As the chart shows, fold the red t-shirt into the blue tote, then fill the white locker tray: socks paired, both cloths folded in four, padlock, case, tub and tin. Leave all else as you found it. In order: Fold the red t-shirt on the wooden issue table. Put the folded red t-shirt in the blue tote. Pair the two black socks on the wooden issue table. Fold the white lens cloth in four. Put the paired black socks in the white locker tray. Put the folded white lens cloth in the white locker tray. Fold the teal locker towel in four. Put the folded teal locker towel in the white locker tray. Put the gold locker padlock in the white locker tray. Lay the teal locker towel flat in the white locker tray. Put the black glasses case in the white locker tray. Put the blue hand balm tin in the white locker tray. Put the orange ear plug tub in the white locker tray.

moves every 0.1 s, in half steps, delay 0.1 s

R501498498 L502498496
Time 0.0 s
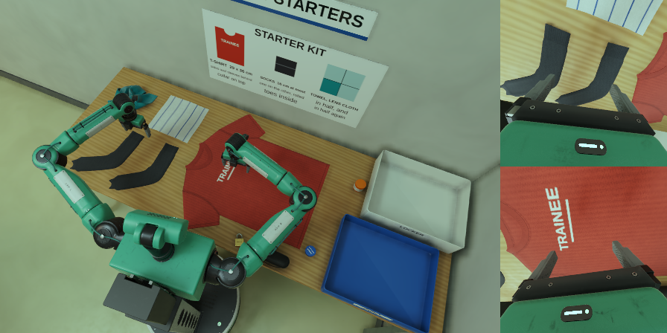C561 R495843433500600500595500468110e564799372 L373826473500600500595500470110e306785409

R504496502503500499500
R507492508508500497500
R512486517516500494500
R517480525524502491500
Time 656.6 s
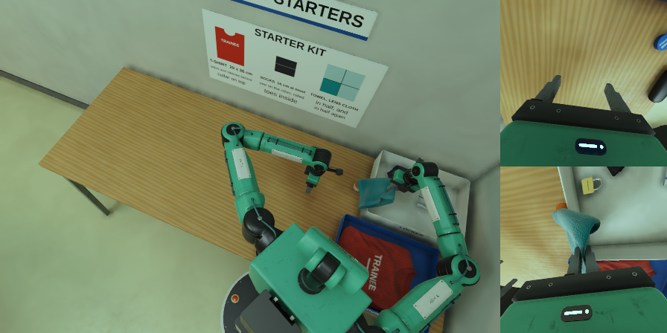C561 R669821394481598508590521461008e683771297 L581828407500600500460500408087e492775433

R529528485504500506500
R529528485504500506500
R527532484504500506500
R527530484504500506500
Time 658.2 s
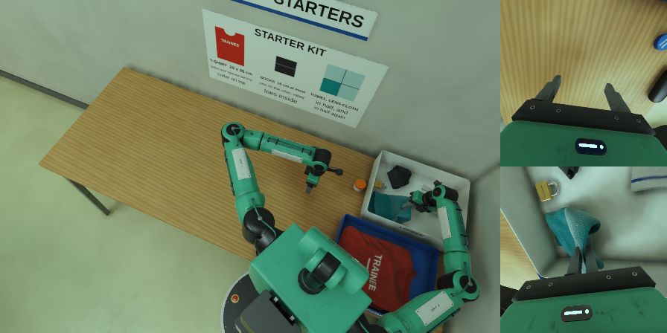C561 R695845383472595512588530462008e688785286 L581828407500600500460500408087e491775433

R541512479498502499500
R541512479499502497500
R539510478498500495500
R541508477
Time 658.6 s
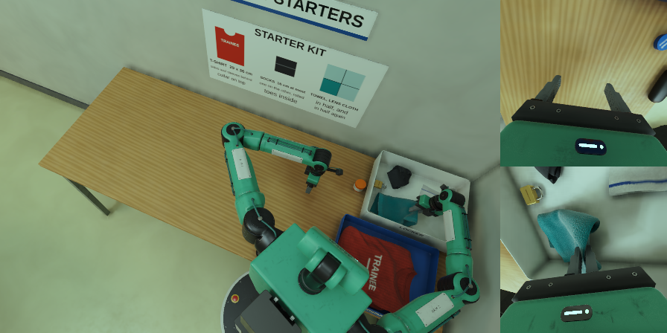C561 R703848379474596511588529462008e688786285 L581828407500600500460500408087e491775433

R541508477498500495500
R541508477
R541508479498500495500
R538506480
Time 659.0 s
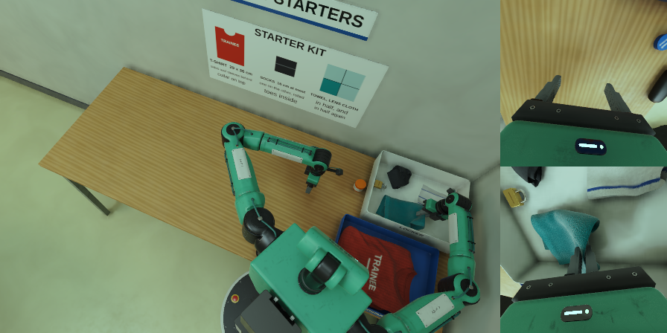C561 R712850375477597510589525461008e688786284 L581828406500600500460500408087e491775433

R530506483497500496500
R521504488499500497500
R510500493
hold
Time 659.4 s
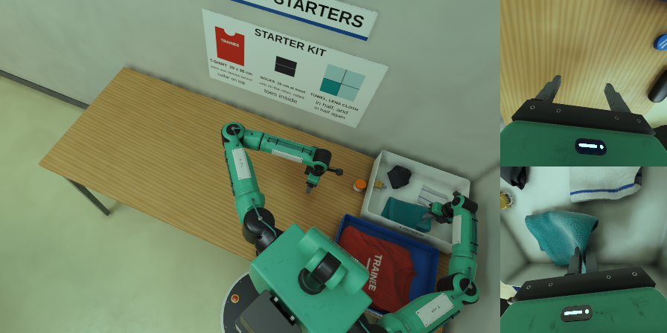C561 R719852372479597509589523461008e688787285 L581828406500600500460500408087e491775433

hold
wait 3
R496498498
hold
hold
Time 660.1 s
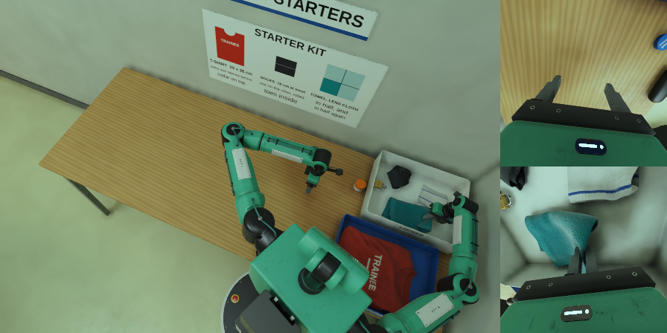C561 R719852372479597509589523461008e688787284 L581828406500600500460500408087e491775433

hold
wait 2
L515498496500500500496
L534498494500500500490
L561498488
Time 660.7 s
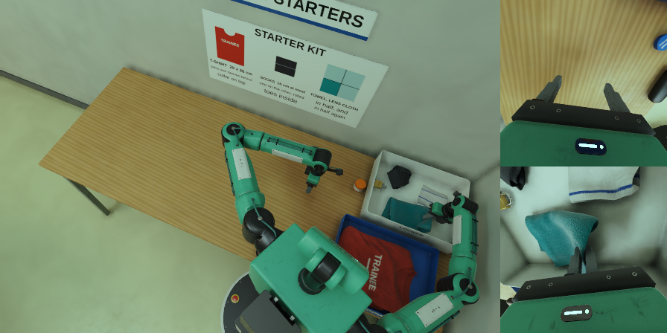C561 R719852372479597509589523461008e688787284 L582828406500600500460500408083e493775433

L579498486502500501494
L589498484
L592498483500500500494
L592498483e602500499
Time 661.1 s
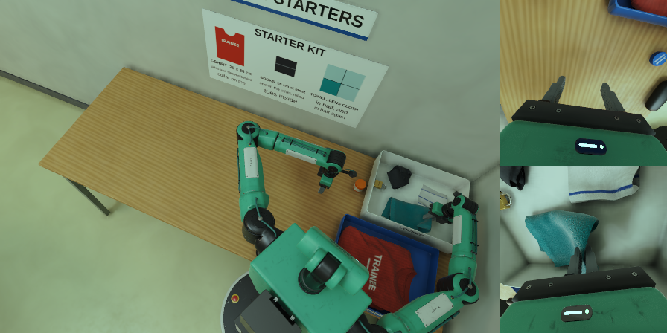C561 R719852372479597509589523461008e688787284 L597828404499600500460500408071e510776435

L591498485501500498494e597496495
L591498485
L591498485501500498494
L591498485
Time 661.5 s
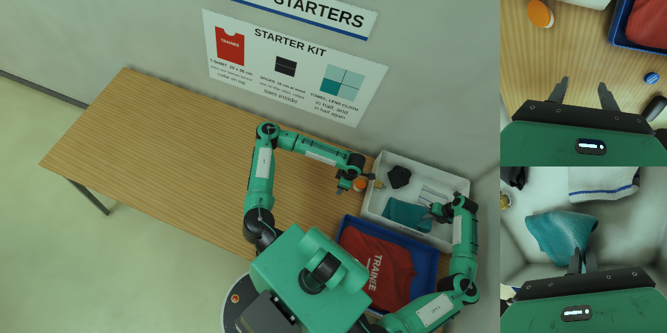C561 R719852372479597509589523461008e688787284 L617828401499600500460500408059e530776435

L591498485501500498493
L587502483499500497500
L585508484498500495493
L581514483499500493500
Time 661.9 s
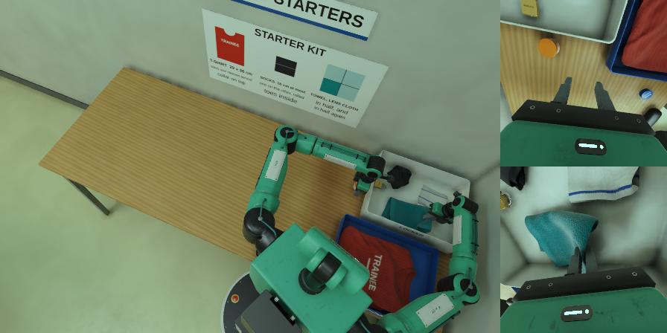C561 R719852372479597509589523461008e688787284 L636828398500600499460499408046e548777430

L577518481498500490493e561508473
Re495494511 L575520480496500489500
L577520481496500489493
L577520481498500490500
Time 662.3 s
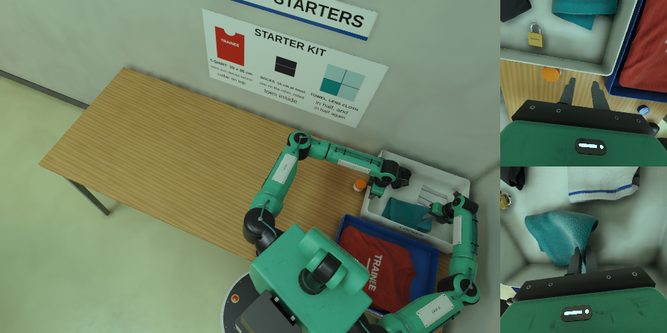C561 R719852372479597509589523461008e688787284 L653832395505600497460499408032e561778425

L573524481498500490493
L566528482497500492500
L553532485497500492492
L536542490499500493500
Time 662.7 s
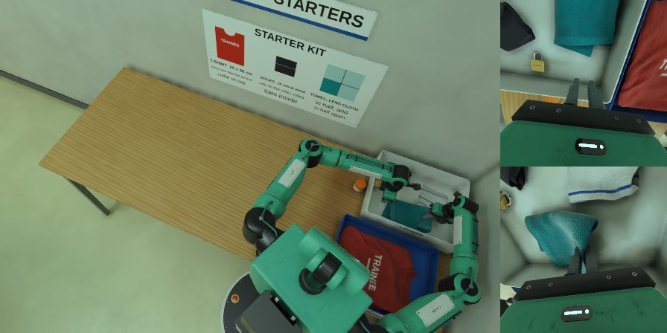C561 R719852372479597509589523461008e688786284 L669838391511599495460499408018e572782417

L520548494499500493497
L512552492
L507550494499500497495
L505540494499500497500
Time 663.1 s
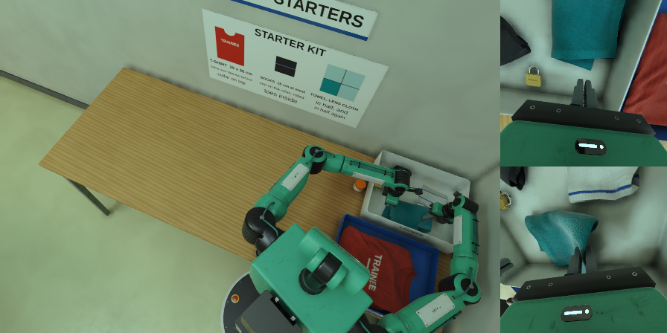C561 R719852372479597509589523461008e688786284 L675848389514599494460500408003e575788414

L504528497499500497500
L501512498
hold
hold
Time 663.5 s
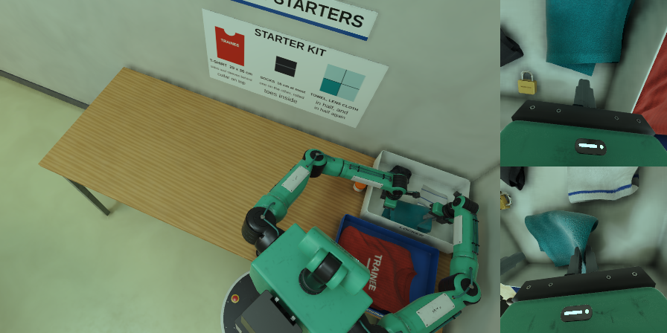C561 R719852372479597509589523461008e688786284 L676854388515599493460500408000e576792412

L498498499
hold
L500504496496500500500
L503512493492502503500
L507522490484504506500
L509528485478504510500
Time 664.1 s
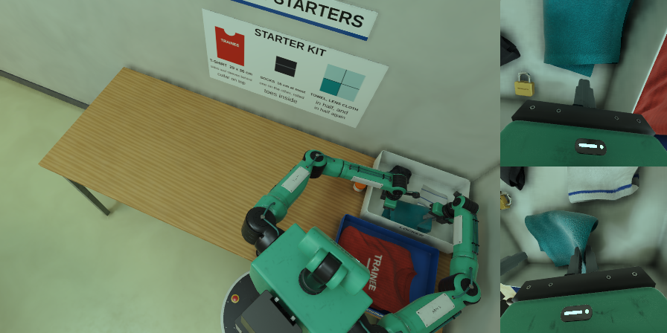C561 R719852372479597509589523461008e688786284 L676856388515598490459497409000e577794411

L510534483477504511500
L509532485481504509500
L508526488487502505500
L503522493492500503500
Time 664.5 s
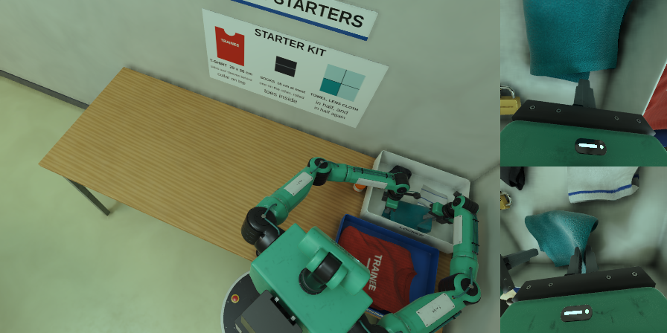C561 R719852372479597509589523461008e688786284 L679863385507596475458480412000e582799405

L502516496
L499514497e510502489
L499510497
L498506499
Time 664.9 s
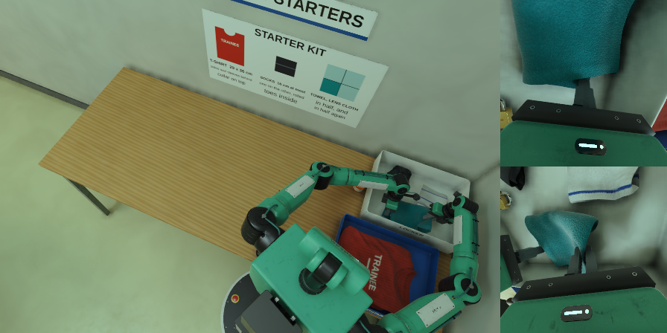C561 R719852372479597509589523461008e688786284 L680867383506596471458476413000e584801402

L498502499
hold
hold
L496500498
L496502494
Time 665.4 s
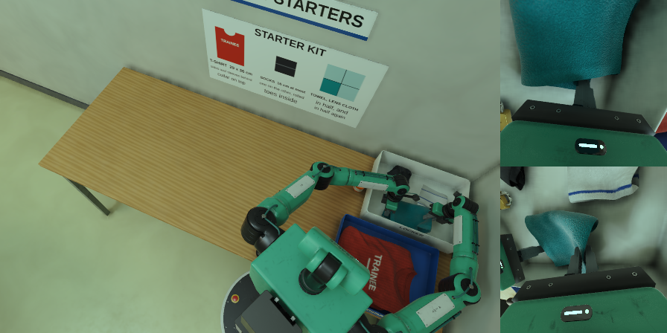C561 R719852372479597509589523461008e688786284 L680868383506596471458476413000e584801402

L496502489
L494502484
L494502480
L495502478
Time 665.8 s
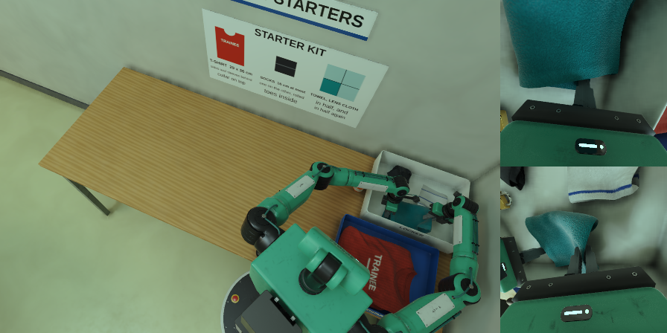C561 R719852372479597509589523461008e688786284 L680868381506596471458476412000e584801402

L495502478
L495502478
L495502478
L495502478
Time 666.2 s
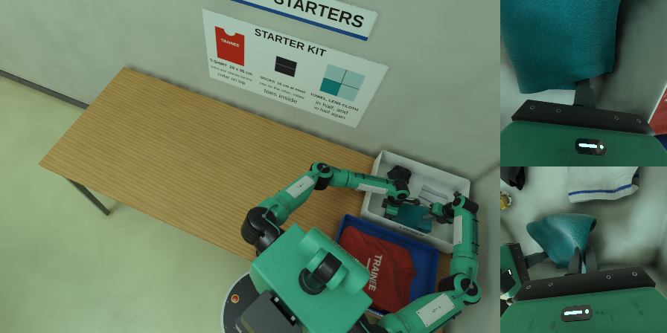C561 R719852372479597509589523461008e688786284 L679868377506596471458476412000e584802402

L496502476
L495502478
L495502482
L495502487
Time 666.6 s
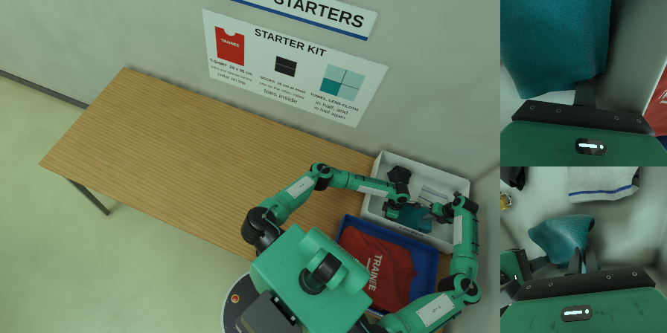C561 R719852372479597509589523461008e688786284 L679868373506596471458476412000e584802402

L496502489
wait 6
L497500496
L496498498
L494492499
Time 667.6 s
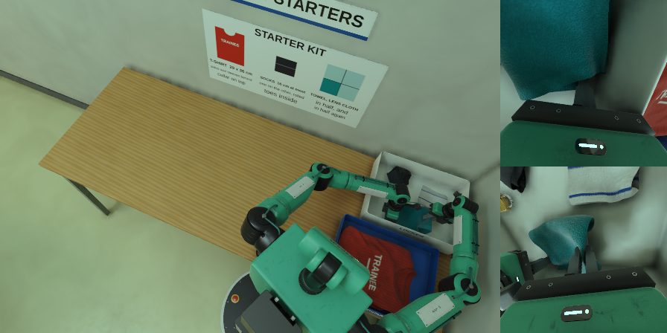C561 R719852372479597509589523461008e688786284 L679868372506596471458476412000e584803402

L492484503
L490476507
R499498497499500497500 L490470511501500498500
R504502495 L490470513502500496500
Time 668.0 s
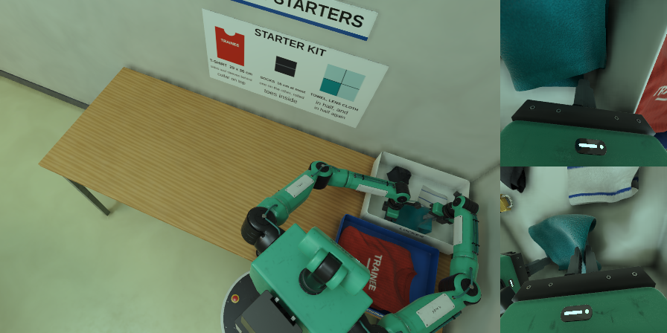C561 R719852371479597509589523461008e688786284 L678865373506596471458476413000e583802403

R510504493497500496500 L489470519504500495500
R513506491498500495500 L491470520507498494500e489476519
R516508490499500493500 L490468522508498493500e488476521
R517508488499500493500 L490466522509498491500
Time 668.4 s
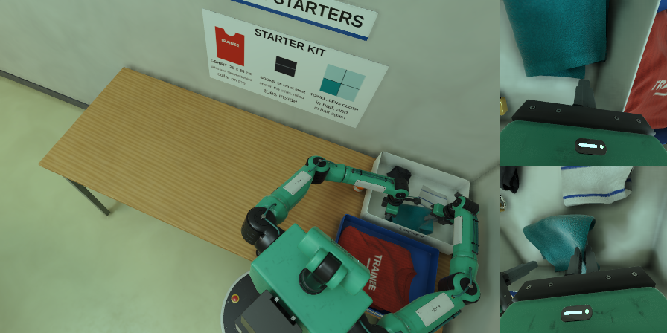C561 R722854370481598508590520461008e688786285 L676859377509596475458481411000e580798407

R517510488496500494500 L493468521509498491500
R518510489496500494500 L496468522509498491500
R520512490497500492500 L499470522510498489500
R520510490498500490500 L502470523510496487500
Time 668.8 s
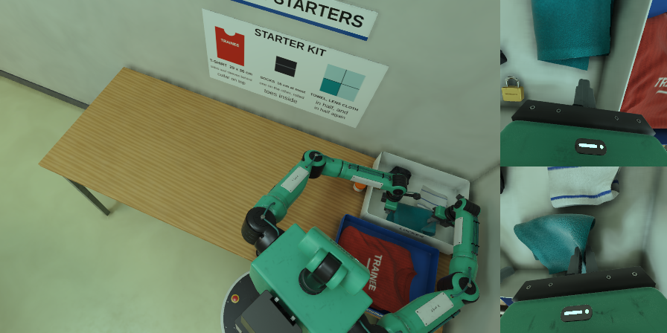C561 R726856368485599506591516461008e688787285 L675852382516597481458490410000e575794412

R521512488496500489500 L503472521510496489500
R519514487495500491500 L500474518507496490500
R518516489495500491500 L499476511504498491500
R518518491496500489500 L499480506503500493500
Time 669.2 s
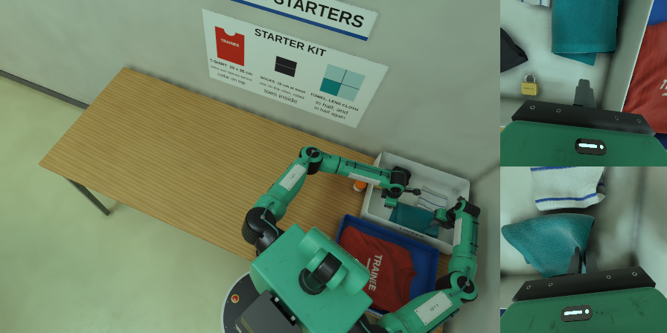C561 R731859366491600503591510461008e687788286 L676847386525596488460498408000e572791415

R518520491497500488500 L499482502500500496500
R516520490495500487500 L498484499499500497500
R511516492495500491500 L498486499499500497500
R507510494496500494500 L496490498
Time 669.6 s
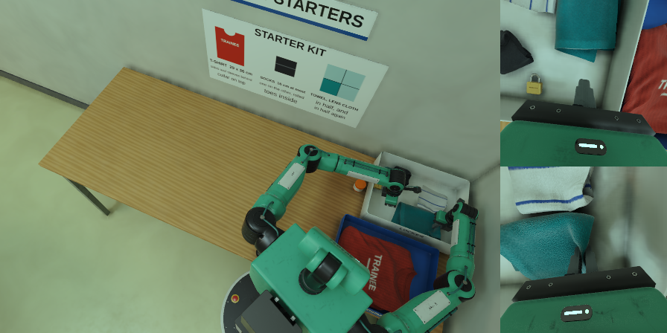C561 R735864364498600501592502460008e687789287 L677844387527595488460500408000e571790417

hold
hold
R497500496
hold
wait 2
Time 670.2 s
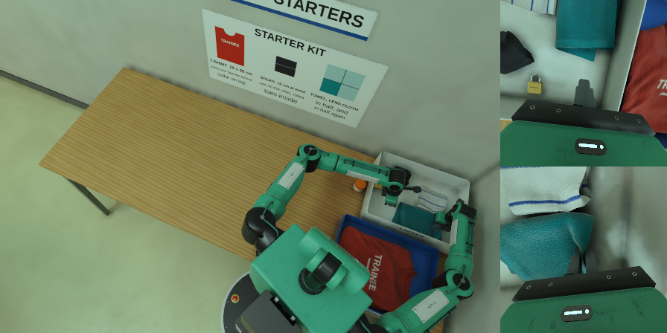C561 R736865364500600500592500460008e686790288 L676843387528595488460500408000e570790417

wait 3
L506510496498500504500
L514522493496502509500
L526536488492504516500
R499500497 L535544486492504523500
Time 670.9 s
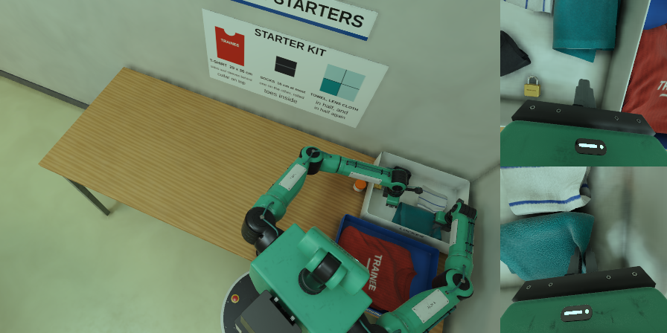C561 R736865364500600500592500460008e686790288 L678846386523596485459496409000e573791415

L537550482491504524500
L534548483492504523500
L528546487493502519500
L520542490493502515500
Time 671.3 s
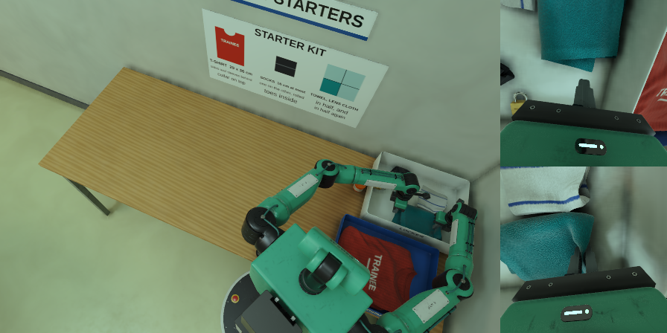C561 R736865364499600500592500460008e686790288 L686857383506597478458483411000e587794401

L515538492495500511500
L510534493497500507500
L506526496498500504500
L501522498
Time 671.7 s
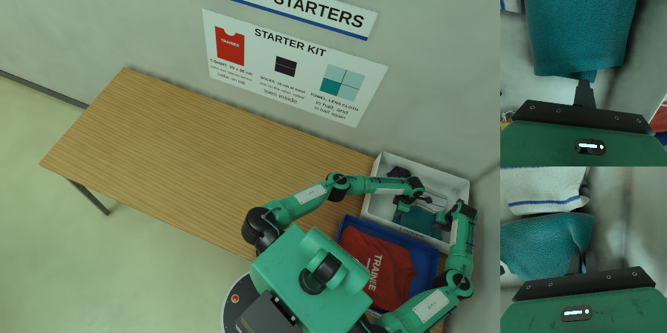C561 R736865364499600500592500460008e686790288 L690865381498597474459476412000e598796386

L496516498
L495512496
L495504491
L496500485
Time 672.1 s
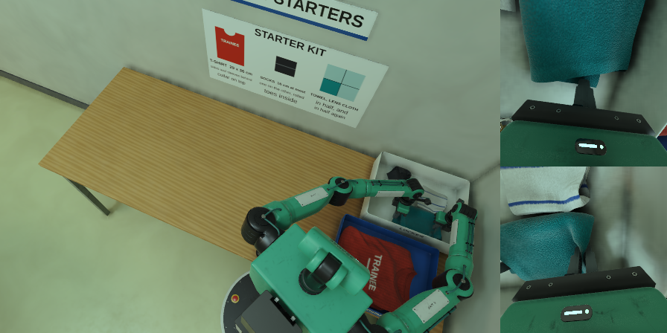C561 R736865364500600500592500460008e686790288 L690868380498597474459476412000e600798382

L494502480
L493500477
L494500475
L496500476
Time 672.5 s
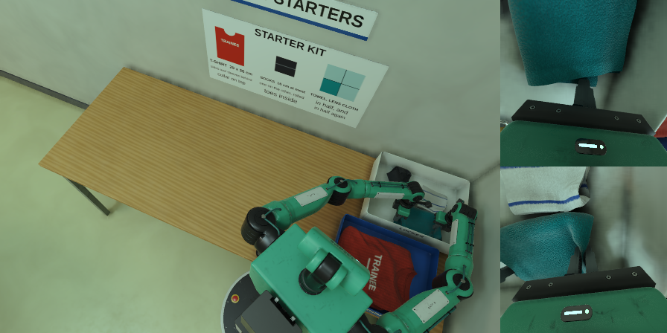C561 R736865364500600500592500460008e686790288 L690868377499597475459476412000e599798383

L496500476e509496491
L496500476
L495500478
L495502478
